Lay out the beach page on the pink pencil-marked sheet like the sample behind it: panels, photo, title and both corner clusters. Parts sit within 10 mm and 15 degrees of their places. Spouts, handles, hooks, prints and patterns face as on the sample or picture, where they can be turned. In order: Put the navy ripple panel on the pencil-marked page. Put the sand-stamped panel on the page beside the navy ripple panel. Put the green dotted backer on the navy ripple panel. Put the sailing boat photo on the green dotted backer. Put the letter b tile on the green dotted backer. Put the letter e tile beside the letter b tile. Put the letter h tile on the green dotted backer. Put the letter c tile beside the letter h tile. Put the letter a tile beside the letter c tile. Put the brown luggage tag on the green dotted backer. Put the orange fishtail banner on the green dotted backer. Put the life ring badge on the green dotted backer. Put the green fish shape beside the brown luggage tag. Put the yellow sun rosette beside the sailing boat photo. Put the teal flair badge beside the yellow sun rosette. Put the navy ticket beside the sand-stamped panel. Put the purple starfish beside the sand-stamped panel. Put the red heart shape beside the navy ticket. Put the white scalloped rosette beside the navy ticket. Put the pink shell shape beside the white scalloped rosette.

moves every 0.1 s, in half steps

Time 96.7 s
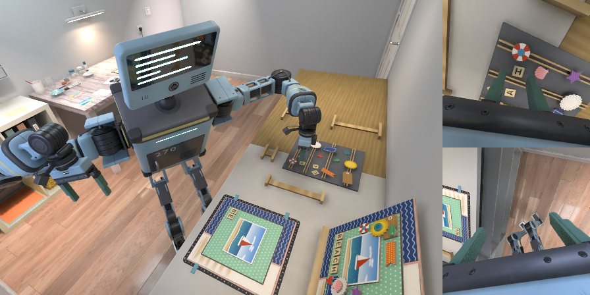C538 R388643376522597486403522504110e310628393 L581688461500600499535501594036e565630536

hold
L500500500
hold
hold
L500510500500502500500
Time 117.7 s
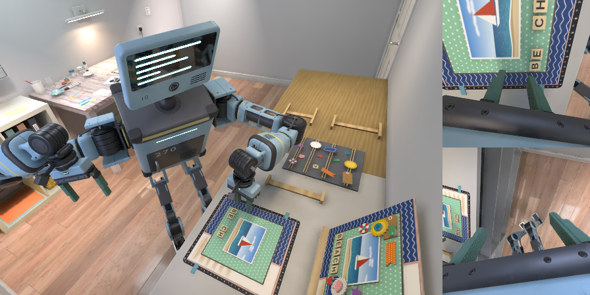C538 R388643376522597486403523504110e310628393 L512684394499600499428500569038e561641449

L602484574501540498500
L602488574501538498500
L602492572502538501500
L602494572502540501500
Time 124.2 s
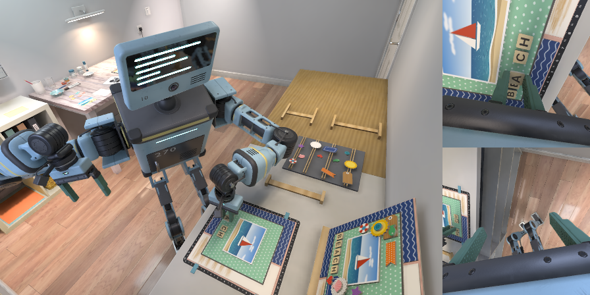C538 R388643376522597486403522504110e310628393 L493694385500600500412500547024e549648437

L500528500499500502500e499508502
L500518500
L500514500
L500510500
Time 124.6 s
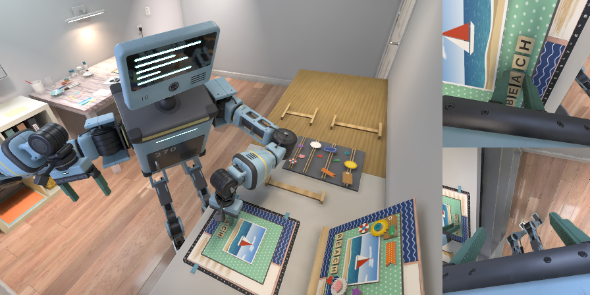C538 R388643376522597486403522504110e310628393 L493699385500600499412500547024e550649438

hold
hold
hold
L500500500500500500510
L502500501500500500506
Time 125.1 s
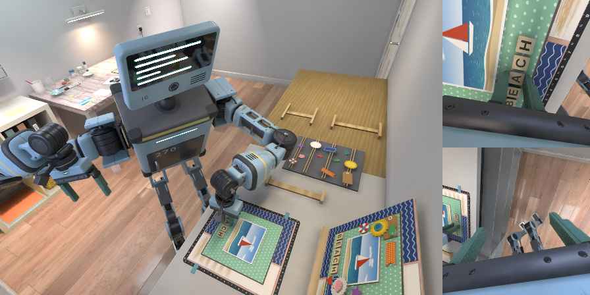C538 R388643376522597486403522504110e310628393 L493699385500600499412500547030e550650438

hold
L500500500
hold
hold
hold
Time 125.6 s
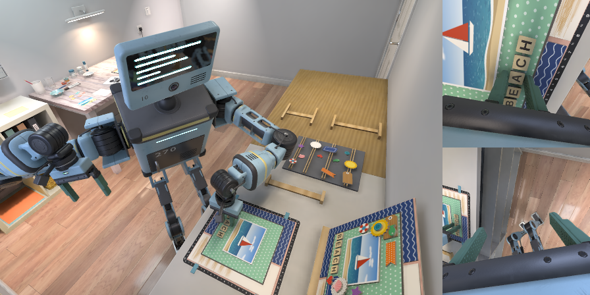C538 R388643376522597486403522504110e310628393 L493699385500600499412500547030e550650438

L500482500
L504464502
L519448508
L543442517500498500521
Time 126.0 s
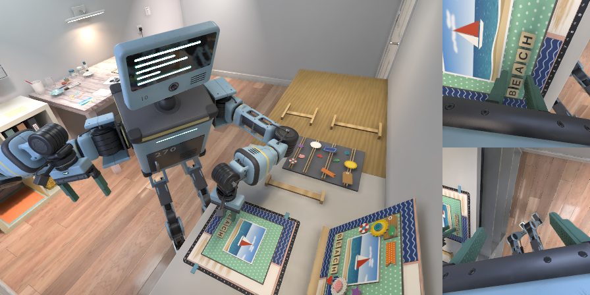C538 R388643376522597486403523504110e310628393 L496691386500600499411500546030e551647438

L577452529
L601468539500498500500
L611478545500496500500e559482582
L613482546e553480586
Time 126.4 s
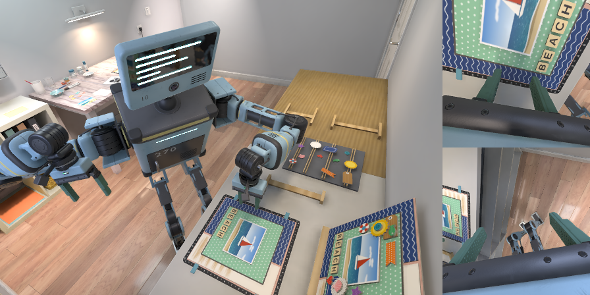C538 R388643376522597486403522504110e310628393 L517684395500600499410500544051e563642453

L614484544501498498500
L614484544501498498500
L614488544502496501500
L613492546502496501500
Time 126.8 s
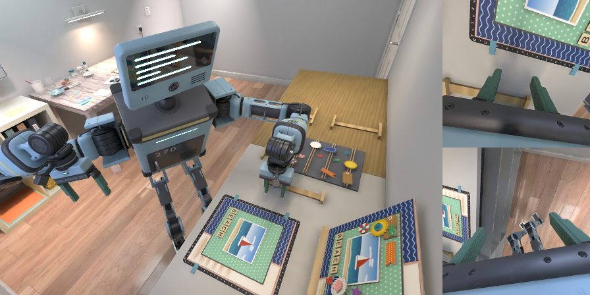C538 R388643376522597486403523504110e310628393 L542681404499600499409500542051e572640472

L613494546
L614496544501498498500e514486573
L614498544501496498500
L614498544
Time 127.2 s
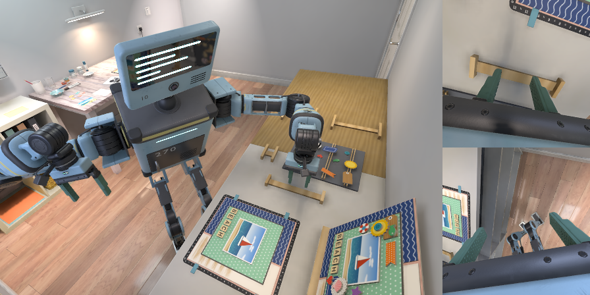C538 R388643376522597486403523504110e310628393 L566680414500600500409500541051e575638488

L616502545500496500500
L614506544
L614508544499496497500
L614510544
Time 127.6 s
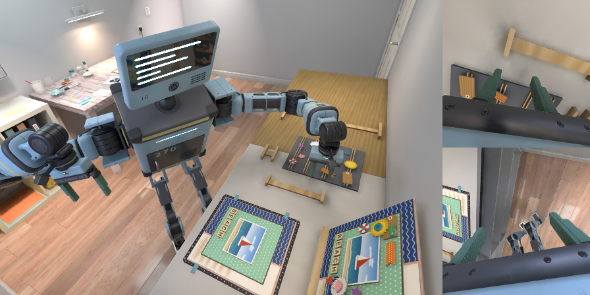C538 R388643376522597486403522504110e310628393 L591681424500600499408500538051e575638498

L614512544501498498500e500494517
L612514543500498500500e500496504
L608516542500496500500e500500496
L599518538e499502487
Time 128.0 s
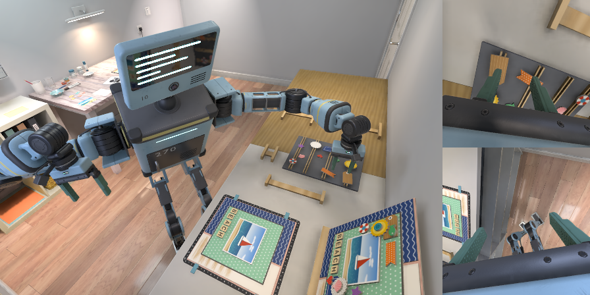C538 R388643376522597486403522504110e310628393 L615684434499600499407500536051e575637500

L575514528e500500483
L547508517
L522504505
L506500500499498497500
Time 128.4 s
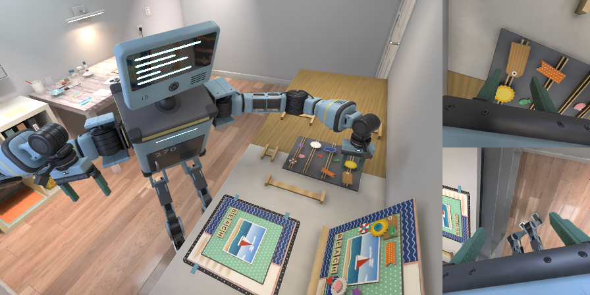C538 R388643376522597486403522504110e310628393 L624686437500600499407500536051e575637497

hold
L500500500
hold
hold
hold
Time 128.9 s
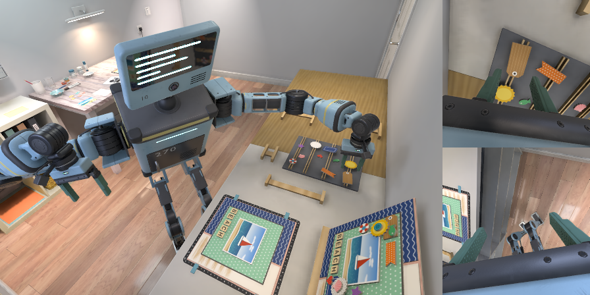C538 R388643376522597486403522504110e310628393 L624686437500600499407501536051e575637497

L499500497
hold
hold
hold
L500510500
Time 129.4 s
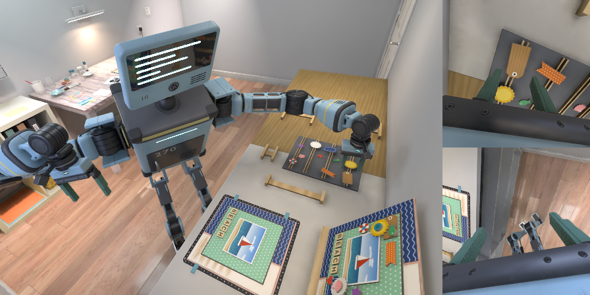C538 R388643376522597486403522504110e310628393 L624686437500600499407501536051e575638497

L500524500
L502532501
L502534501502502501500
L500530500
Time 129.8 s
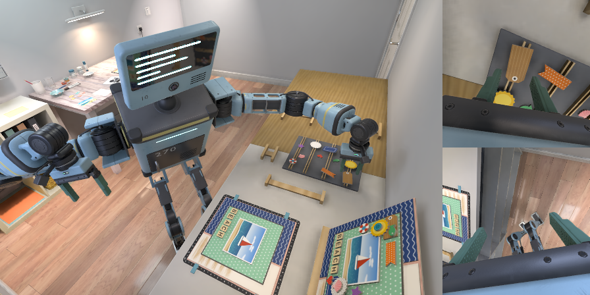C538 R388643376522597486403522504110e310628393 L624692437500600500407500536051e575639497

L500524500500500500500
L500518500
L499514502
L500508500
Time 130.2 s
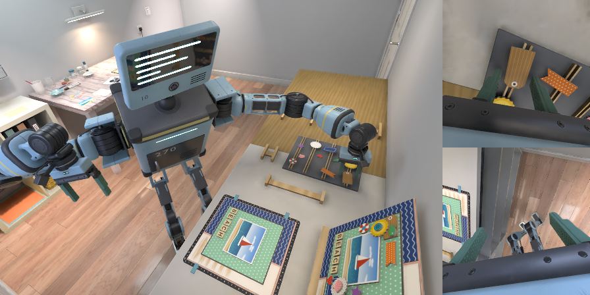C538 R388643376522597486403522504110e310628393 L624696437500600500407500536051e575641497

hold
hold
L500500500500500500485
hold
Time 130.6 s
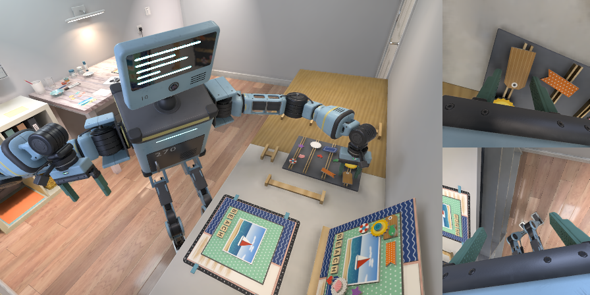C538 R388643376522597486403522504110e310628393 L624697437500600500407500536049e575641496

hold
hold
hold
hold
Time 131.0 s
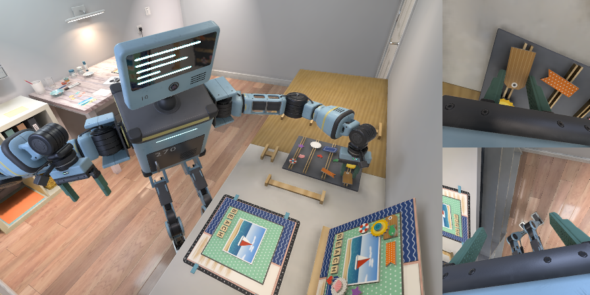C538 R388643376522597486403522504110e310628393 L624697437500600500407500536037e575641496

hold
hold
L499498502
hold
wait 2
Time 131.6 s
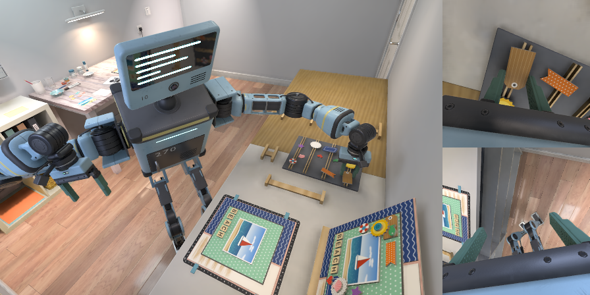C538 R388643376522597486403522504110e310628393 L624696437500600500407500536037e575641497

L502482501
L497462497
L478448485
L453446468500502500500
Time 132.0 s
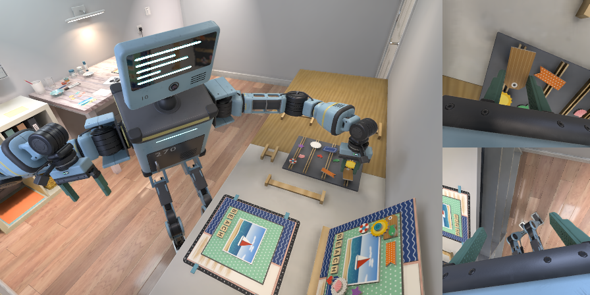C538 R388643376522597486403522504110e310628393 L621688435500600499407500536037e575639497

L425460450500504500500
L404478433500504500500e500490489
L394490427502504501500e500496474
L394492427500504500500e499500465
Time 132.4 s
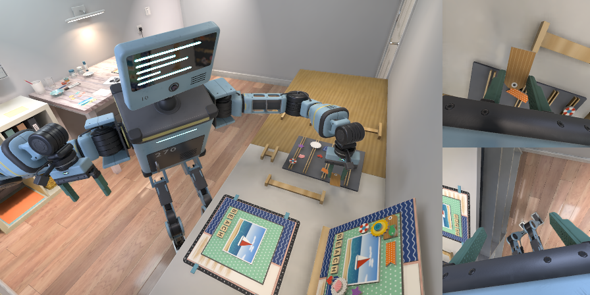C538 R388643376522597486403522504110e310628393 L600683421501600500408501539037e575638494

L392496426499504502500
L393498428499504502500
L393502428
L396504427500504500500
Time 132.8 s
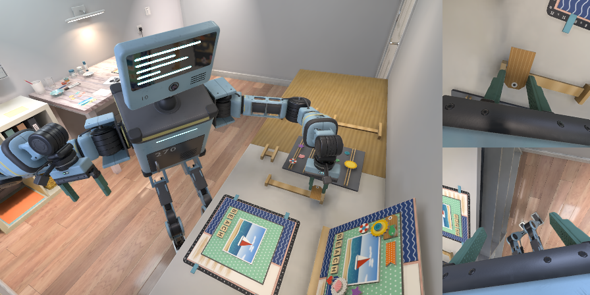C538 R388643376522597486403522504110e310628393 L577683405501600500409501541037e574639483

L396508427e484506427
L394510427499504502500e480504423
L396510427499504502500e473506418
L396514427500504500500e467510417
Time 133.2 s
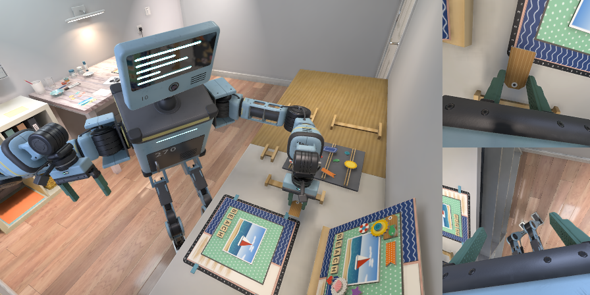C538 R388643376522597486403522504110e310628393 L555685389500600500410500544037e570641467

L399518431500504500500e460512417
L407524436500504500500e459512425
L434538456499504502500
L466550478
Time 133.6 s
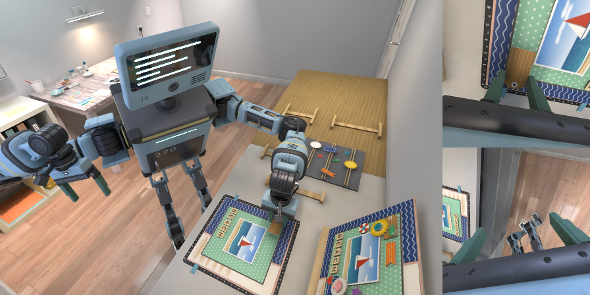C538 R388643376522597486403522504110e310628393 L537692377500600500411500546037e562644451

L490542492
L497528497
L500522500
L502518501
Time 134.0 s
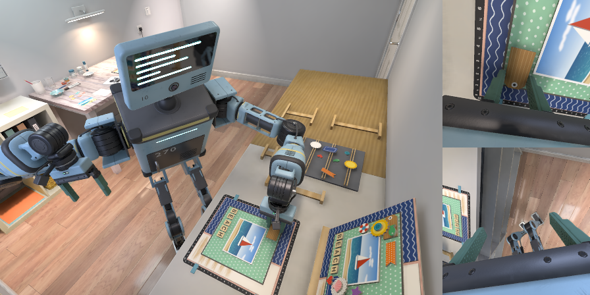C538 R388643376522597486403522504110e310628393 L537698377500600500411500547037e560647450

L502510501
hold
hold
L500500500500500500505
hold
